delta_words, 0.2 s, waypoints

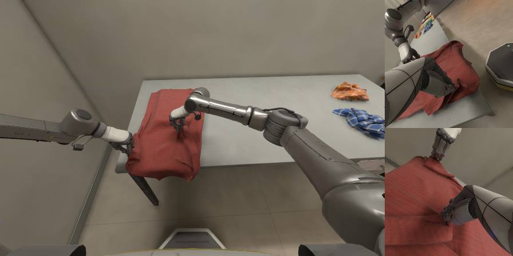R -75 597 515, 0 100 0, -100 0 5, 0, tips 18 45 135, 28 51 135, 6 57 137, -11 51 131. L -299 579 358, 0 100 0, -99 0 -14, 0, tips 18 -48 134, 23 -58 137, 5 -47 133, -11 -51 132. Base. Head 0 49. Camera 1445, 0 75 66, 100 0 0

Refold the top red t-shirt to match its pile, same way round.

R left 4 up 7 near 5 cw 2t503528488i492487494m500490495r500500500 L left 4 up 15 away 2 tipaway 0t502476489i498520492m501503498r500500500 B500500500 E500500
